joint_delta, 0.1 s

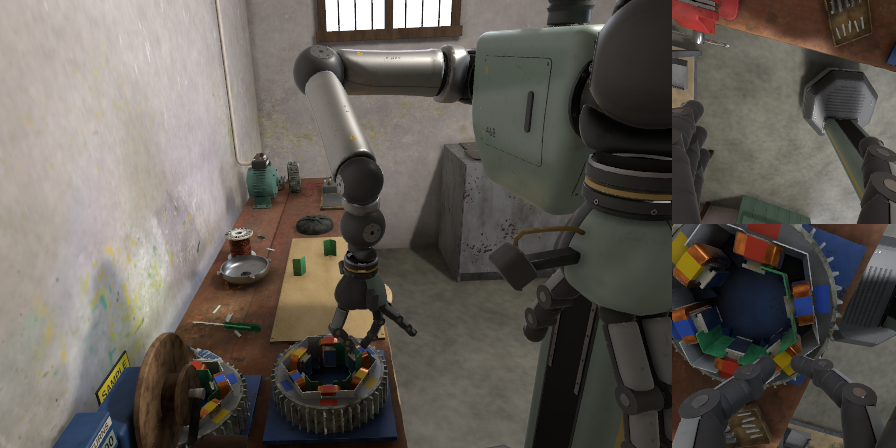R joints 98 1 -122 107 -57 -5 0, 402 20 133, 6 1 -100, -97 -23 -6, 12, tips 0 -16 145, 23 102 129, 0 13 147, -23 103 129. L joints 18 137 -21 135 -57 32 -141, 302 451 400, 0 0 -100, 0 -100 0, 126, tips 0 76 145, 23 -74 147, 0 -74 147, -23 -74 147. Torso joints 814. Base. Camera 529 684 649, -13 -92 -38, -99 16 -4

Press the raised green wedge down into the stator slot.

R479492505471489505604495t500503499i500500501m500496499r500500500 L501501500500500501500500 B500500500
